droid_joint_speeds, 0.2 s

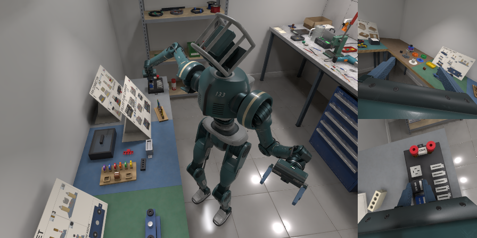R joints 74 121 -118 67 -96 47 81, -49 -823 97, -26 -39 -88, -83 56 0, 27. L joints -23 6 78 140 -94 63 -31, 272 482 311, 99 11 -7, 11 -99 5, 110. Torso joints 482. Base. Camera 799 581 1029, -48 -59 -65, -76 65 -4

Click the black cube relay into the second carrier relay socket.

[0.04, -0.05, -0.09, -0.05, 0.02, -0.02, 0.05, 0.83, 0.00, 0.00, 0.00, 0.00, 0.00, 0.00, 0.00, 0.00, 0.000, 0.000, 0.000, 0.00]
